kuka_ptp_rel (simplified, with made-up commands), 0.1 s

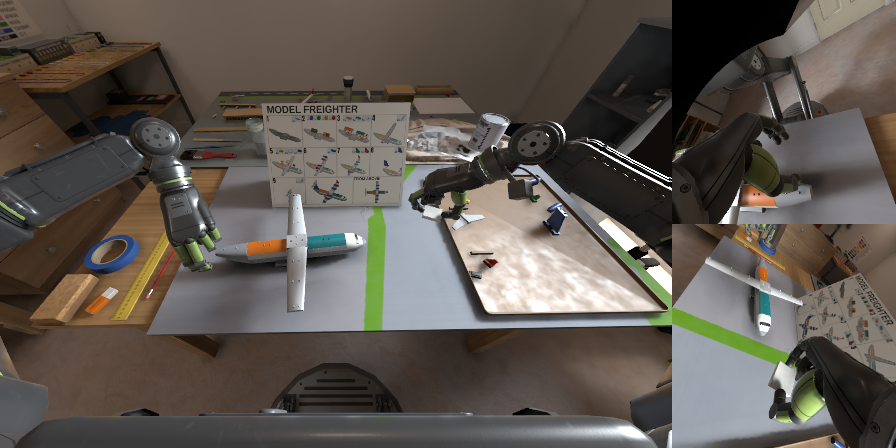R joints 77 63 -70 104 104 -68 -30, 459 -225 148, -1 -1 -100, 38 93 -2, 22, tips 17 21 107, 17 71 108, 6 45 63, -10 42 56, -22 42 51. L joints 85 59 -82 97 122 -109 -109, 364 285 135, -1 1 -100, 90 43 0, 55, tips 15 -11 124, 23 -82 125, 6 -82 125, -10 -41 66, -22 -39 60. Torso joints 277. Base. Head 0 49. Camera 99 0 534, 65 0 -76, 0 -100 0

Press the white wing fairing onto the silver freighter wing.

R: PTP_REL {A1 -0.10, A2 -4.16, A3 0.20, A4 0.06, A5 -1.31, A6 -0.71, A7 1.49}
R: GRIP(6.8)
L: PTP_REL {A1 -0.17, A2 0.01, A3 -0.07, A4 0.00, A5 -0.15, A6 0.16, A7 -0.13}
L: GRIP(55.8)
SET_torso({t1 1.6})
